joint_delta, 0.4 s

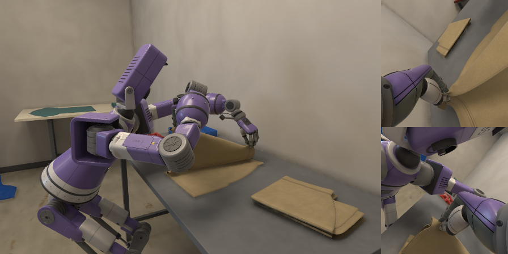R joints 122 28 -52 111 128 -81 -30, 341 30 1031, -13 21 -97, -50 83 25, 0, tips 13 36 124, 22 48 125, 3 49 125, -12 47 122. L joints -39 138 76 71 107 -52 -33, 695 209 893, 19 17 -97, -59 81 2, 0, tips 16 -40 125, 21 -56 126, 5 -53 125, -13 -47 121. Torso joints 262. Base. Camera 464 -1054 1273, -6 97 -22, 100 6 -1

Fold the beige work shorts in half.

R460510503530491533493500t507542477i496476487m502488492r500501500 L501502495503492503505500t505458475i499526487m500513493r500500500 B500500500
